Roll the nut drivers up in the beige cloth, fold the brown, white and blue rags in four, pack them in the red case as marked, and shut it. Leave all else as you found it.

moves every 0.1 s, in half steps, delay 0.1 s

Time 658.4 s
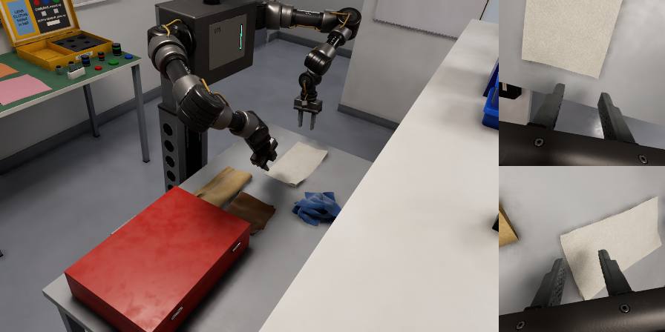C537 R533720545531583546548444568043e476626479 L575714608507599492415510552044e607613653

R556466511478500514509 L526440531496488515500
R548474507478498514500 L521452524496488515500
R538480507480498513500 L516464518498490514500
R522488503 L508480511500494510500
R508496501495500504500
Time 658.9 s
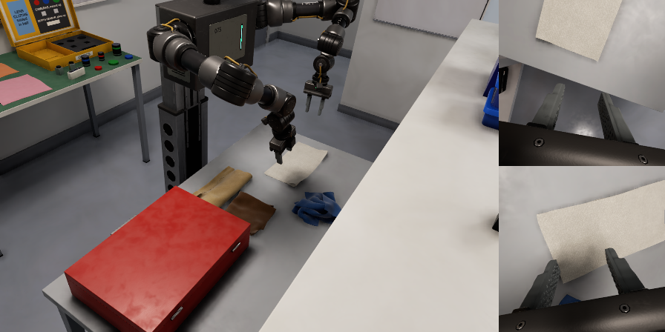C537 R547711548519594528553466578060e497613492 L581699615494599488409499542044e607604674

hold
hold
hold
hold
L501502502
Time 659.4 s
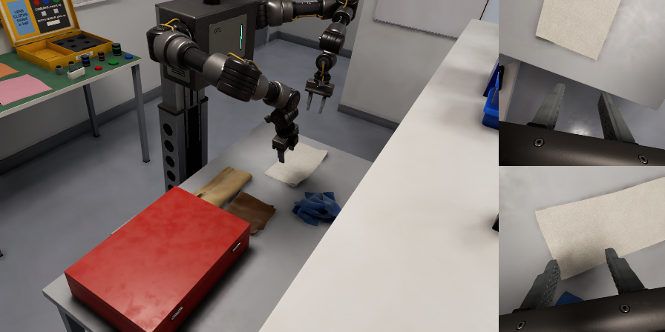C537 R548711548517595526554469578060e499611493 L581698616492599489409497541044e607603675

R498502501 L502502503
R498502501
L501500502
hold
hold
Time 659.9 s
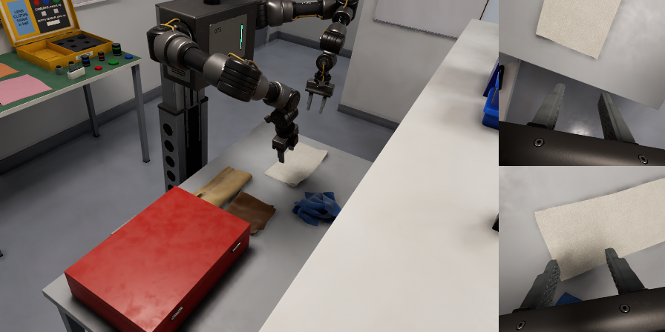C537 R548711548517595526553469579060e499612493 L582699616492599489409497541044e607603676

hold
R513504508495500504500e524490522
R529510518490500507503
R542514529488500507500
R546520535486500508500
